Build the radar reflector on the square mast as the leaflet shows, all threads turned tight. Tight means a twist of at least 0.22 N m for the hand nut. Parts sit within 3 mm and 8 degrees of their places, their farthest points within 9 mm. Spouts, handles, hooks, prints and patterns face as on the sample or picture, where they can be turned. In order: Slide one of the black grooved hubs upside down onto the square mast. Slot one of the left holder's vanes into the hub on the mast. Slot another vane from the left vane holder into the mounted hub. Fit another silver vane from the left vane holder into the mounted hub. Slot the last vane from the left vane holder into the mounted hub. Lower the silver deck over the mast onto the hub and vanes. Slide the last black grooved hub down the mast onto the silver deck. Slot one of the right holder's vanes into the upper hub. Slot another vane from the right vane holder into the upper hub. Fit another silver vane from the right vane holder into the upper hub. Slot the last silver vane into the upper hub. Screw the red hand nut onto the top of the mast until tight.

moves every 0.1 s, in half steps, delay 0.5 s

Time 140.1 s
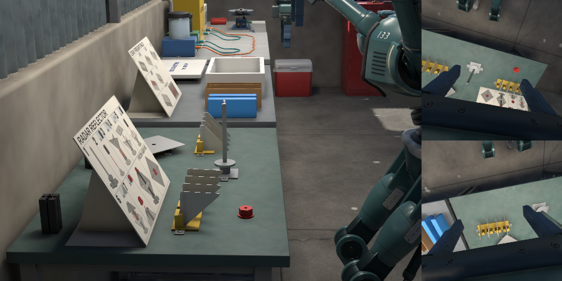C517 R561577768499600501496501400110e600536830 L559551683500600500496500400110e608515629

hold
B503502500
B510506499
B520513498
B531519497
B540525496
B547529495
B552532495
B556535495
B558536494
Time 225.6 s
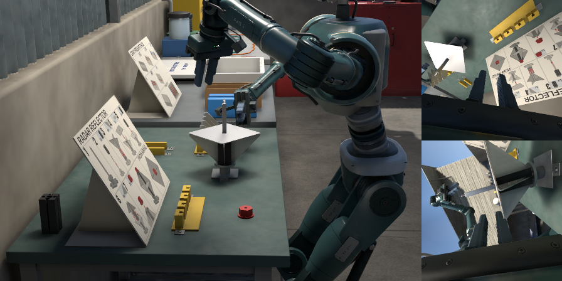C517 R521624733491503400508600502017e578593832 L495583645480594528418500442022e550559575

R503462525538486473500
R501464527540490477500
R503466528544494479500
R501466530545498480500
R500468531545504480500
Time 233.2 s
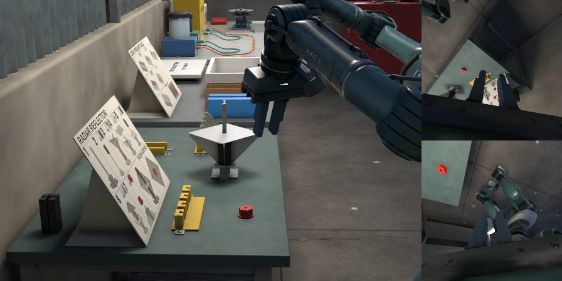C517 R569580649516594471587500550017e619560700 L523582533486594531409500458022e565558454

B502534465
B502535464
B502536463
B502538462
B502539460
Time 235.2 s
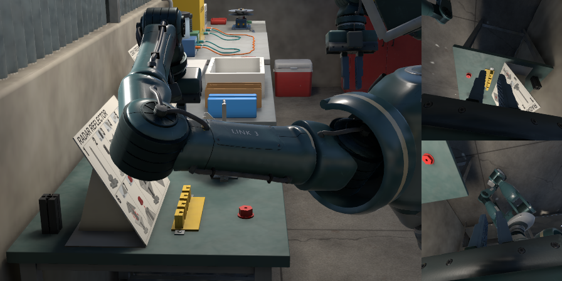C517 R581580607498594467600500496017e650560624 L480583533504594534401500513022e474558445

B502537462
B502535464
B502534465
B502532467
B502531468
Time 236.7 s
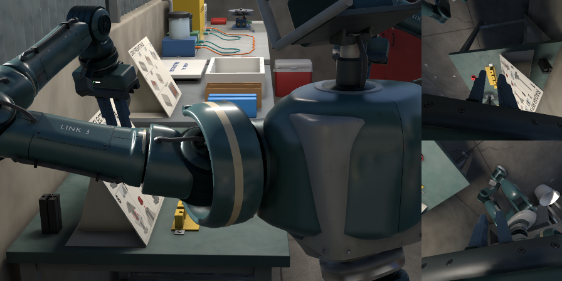C517 R576580579487594470592500461017e646560570 L455583546516594530412500547022e418558465

B500507492
B500505495
hold
hold
hold
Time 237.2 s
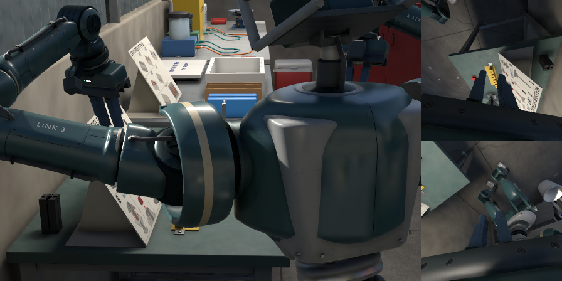C517 R574580575485594471590500456017e644560562 L452583548518594529415500552022e411558470

hold
hold
L497502500500500500540
L487506504501496499540
L475514511504490499540
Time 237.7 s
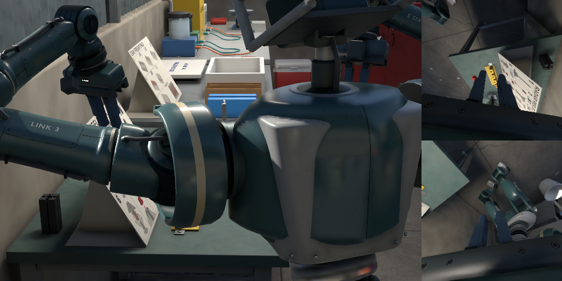C517 R574580575485594471590500455017e644560561 L452583549518594529415500553022e409558471

L453526521507482496538
L436536532510474496500
L421542542513464496500
L412546554513456496500
L409546559511448497500
L409544565508444500500
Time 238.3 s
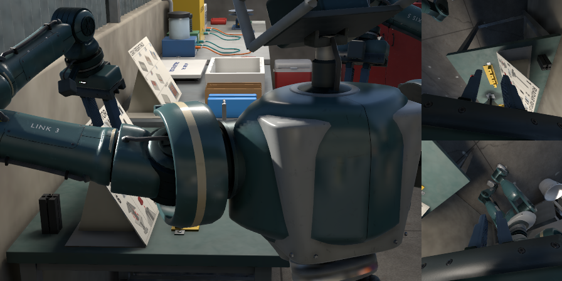C517 R574580575485594471590500455017e644560561 L448584550517593531413500549045e409561468

L414540569507442501500e501494535
L416540575507442501500e504488550
L422542578507448501500
L428550578507460501500
L441558579508476503500
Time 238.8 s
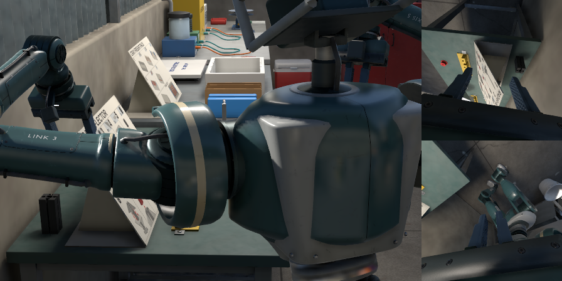C517 R574580575485594471590500455017e644560561 L427596563506589545401501513070e408566468

L453564581507494504500
L472572582507516504500
L486580582508534503500
L497582574507544501500
L501578564507546501500e523546559
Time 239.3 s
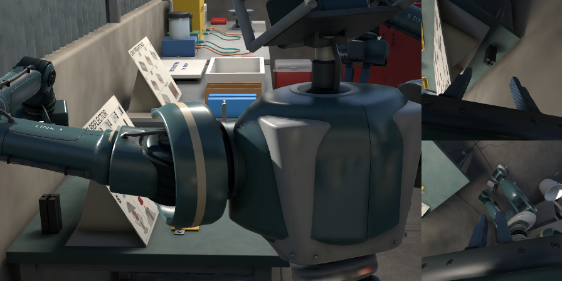C517 R574580575485594471590500455017e644560561 L406607582486587548405501470070e409565483

L506568551506538500500e525540551
L506556537504528501500
L504538521503516500500
L501526510
L500510503
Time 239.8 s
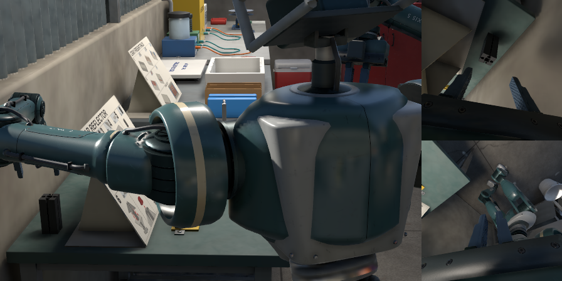C517 R574580575485594471590500455017e644560561 L400627602496583555400501492070e414575499

hold
hold
hold
L500510503
L500522506
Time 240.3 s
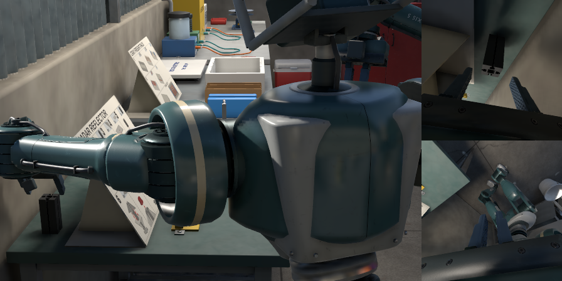C517 R574580575485594471590500456017e644560561 L401638609506582557400500509070e418581506

L503536508
L501542510
L500546511
L503546514
L503544514
L503538514
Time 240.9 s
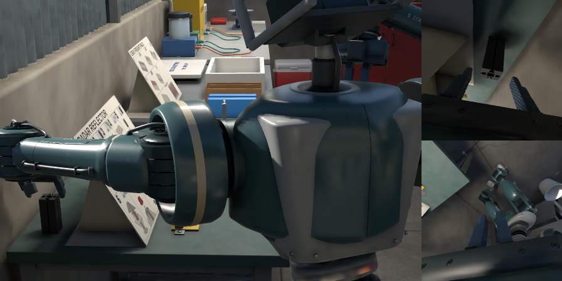C517 R574580575485594471590500455017e644560561 L401641610505582557400500509070e419584507

L501526513
L501516510
L499508504
hold
L500500500
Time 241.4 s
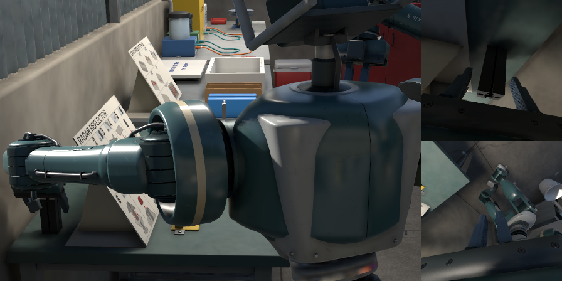C517 R574580575485594471590500455017e644560561 L402653613506582557400501509070e424591514

L500500500500500500460
L500500500500500500460
L500500500500500500460
L500500500500500500460
L500500500500500500460
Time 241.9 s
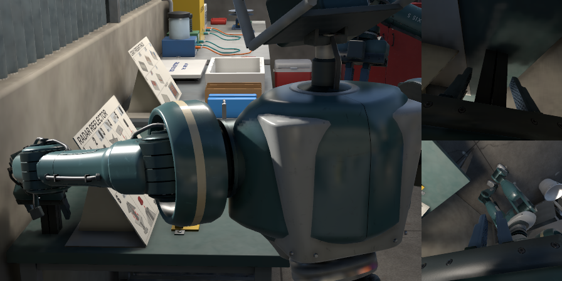C517 R574580575485594471590500455017e644560561 L402656615506582557400501509070e427592516

L500500500500500500460
L500500500500500500490
L500500500500500500490
L500500500500500500490
hold
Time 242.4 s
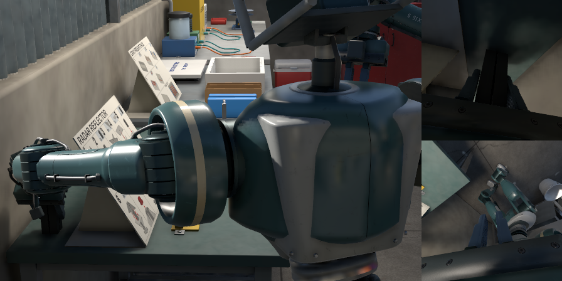C517 R574580575485594471590500455017e644560561 L402656615506582557400501509039e427592516

hold
L500486497
L499470490
L497448475
L499434459e449450438
L499422442e445442422
L501418428501502499500e448446408
L500418418e455454401
L503420415
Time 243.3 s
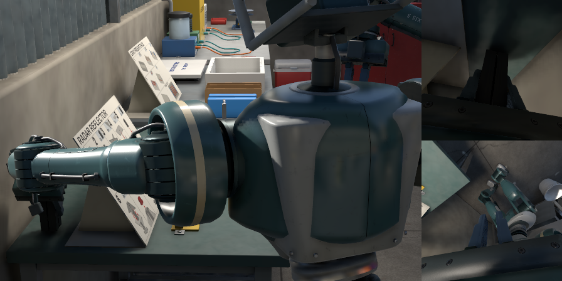C517 R574580575485594471590500455017e644560561 L401651612505582557400500509039e422589511

L510422417499504499500
L520422418499508499500
L534424421499512499500
L548428424500514500500
L565432432500518500500
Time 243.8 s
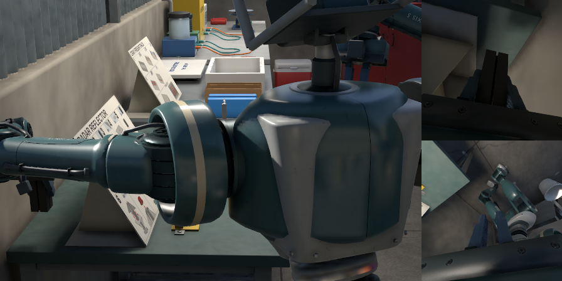C517 R574580575485594471590500456017e644560561 L401630594505581558400500509039e410576488

L578438439500522500500
L592444448500524497500
L599452455500526497500
L608458466500528500500
L610462477500530500500
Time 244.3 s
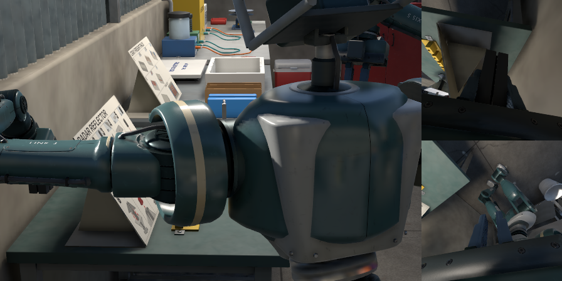C517 R574580575485594471590500455017e644560561 L411612574511581557402500519039e407572467

L615466487500532500500e500484523
L616470492500534500500e501476538
L617472499501534499500
L617476502500534497500
L617480507499534499500
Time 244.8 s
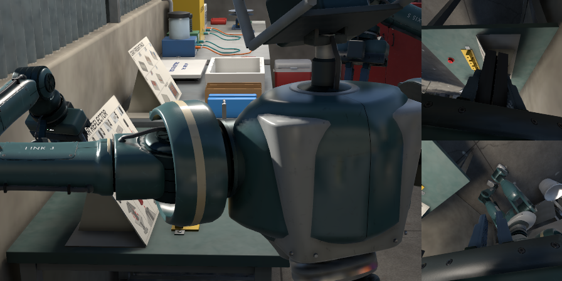C517 R574580575485594471590500455017e644560561 L437600563524581553409500541039e408571462

L616480509500532500500
L616480511501532499500e520470582
L615482513501534499500e525470585
L615484516500534500500e534474593
L613486517500534500500e540476591
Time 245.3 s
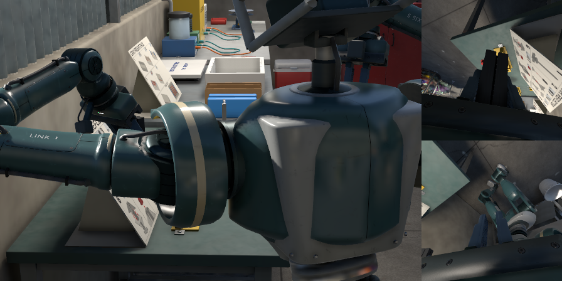C517 R574580575485594471590500455017e644560561 L467594562538582543425500566039e408566475

L606486518501532499500
L599486517501530499500
L583490516501524499500
L565494511500518500500
L542496509500512500500
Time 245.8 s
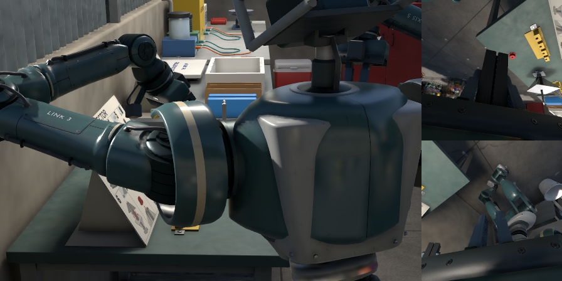C517 R574580575485594471590500455017e644560561 L497590566549582530448500586039e416558499

L527496504501508499500
L511496503501504499500
hold
hold
hold
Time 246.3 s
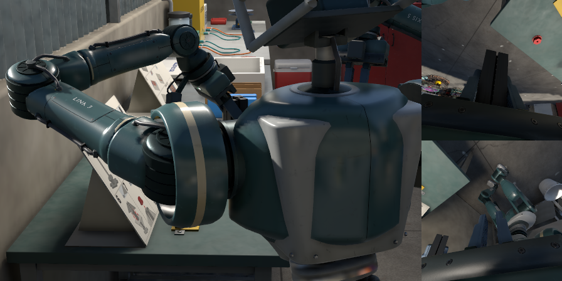C517 R574580575485594471590500455017e644560561 L517588569554582519467500594039e427556515

hold
B500498502
B500495505
L500500500 B500492508
B500490510
B500488512
B500486515
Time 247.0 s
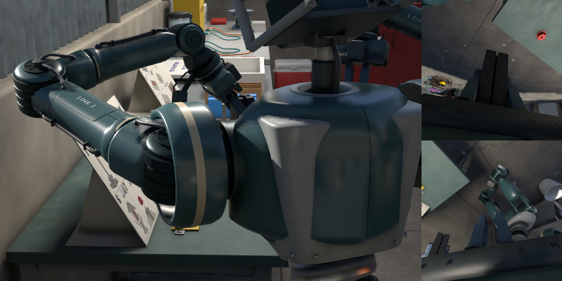C517 R574580575485594471590500456017e644560561 L518587569555581519468500595039e428556516

B499484517
B499481520
B500479522
B500476524
B500475526
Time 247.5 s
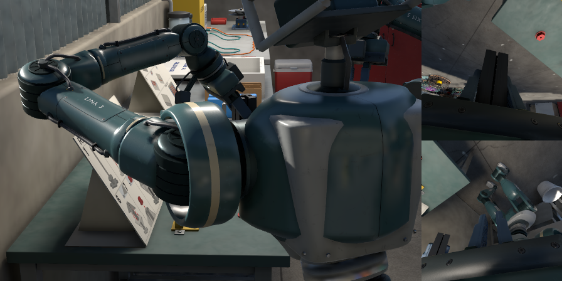C517 R575580578486594470591500459017e645560567 L520587570554581521464499593039e431556513

B500473528
B500471530
B500469532
B500468534
B500466535
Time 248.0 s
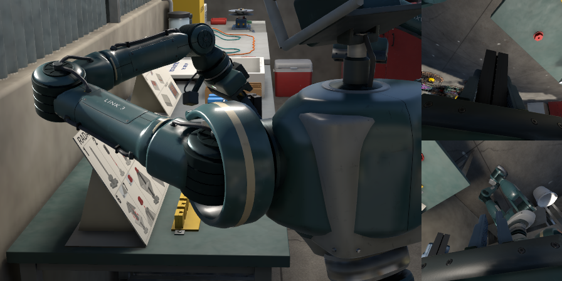C517 R577580584489594469594500467017e648560579 L523587572552581525457500590039e439556508

B500464537
B500463538
B500463539
B501461540
B501460541
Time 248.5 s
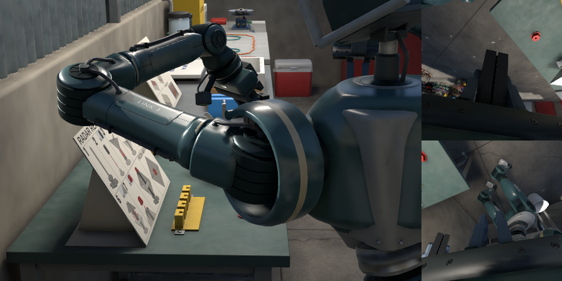C517 R579580592493594468598500478017e650560596 L526587574549581531447500585039e451556501

B500460542
B500459543
B500458543
B501458544
B501458544
